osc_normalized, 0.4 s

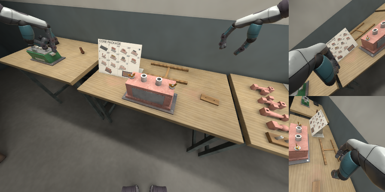R 705 -437 389, 1 1 -100, 87 50 1, 51, tips 21 22 153, 30 94 154, 6 94 155. L 701 466 385, 0 -1 -100, -87 50 0, 0, tips 30 -54 100, 26 -60 154, 8 -55 93. Base. Head 0 51. Camera 208 0 615, 63 0 -78, 0 -100 0

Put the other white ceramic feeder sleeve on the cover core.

[-0.002, -0.100, -0.041, -0.009, 0.010, 0.013, 0.13, 0.000, 0.000, 0.000, 0.000, 0.000, 0.000, 0.000, 0.000, 0.000, 0.000, 0.000, 0.000, 0.000, 0.000, 0.000, 1.00, 0.000, 0.000, 0.000, 0.000, 0.000, 0.000, 0.000, 0.000, 0.000, 0.000, 0.000, 0.000, 0.000, 0.000]
